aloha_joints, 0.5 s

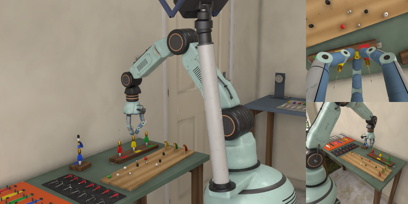R joints 2 24 95 1 54 -47, 499 -15 157, -1 1 -100, 71 70 0, 11, tips 0 -13 146, 11 6 146, -12 7 146. Torso joints 265. Base. Camera -676 1250 679, 62 -75 -22, -77 -63 -2
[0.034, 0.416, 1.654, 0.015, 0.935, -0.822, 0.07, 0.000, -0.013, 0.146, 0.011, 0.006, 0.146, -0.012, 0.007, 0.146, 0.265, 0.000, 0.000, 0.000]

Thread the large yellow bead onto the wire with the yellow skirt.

[0.165, 0.596, 1.254, 0.033, 1.147, -0.965, 0.00, 0.000, -0.009, 0.144, 0.005, 0.003, 0.144, -0.006, 0.004, 0.143, 0.265, 0.000, 0.000, 0.000]
